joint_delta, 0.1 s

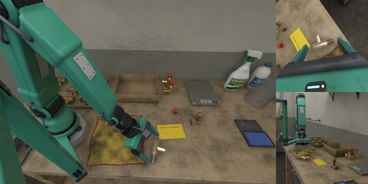R joints 56 14 144 -17 -170, 227 -336 70, 35 -52 -77, -89 -44 -11, 99. Camera 35 -460 590, 48 53 -70, 74 -68 0

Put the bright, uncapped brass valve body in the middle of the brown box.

R499567479454501500
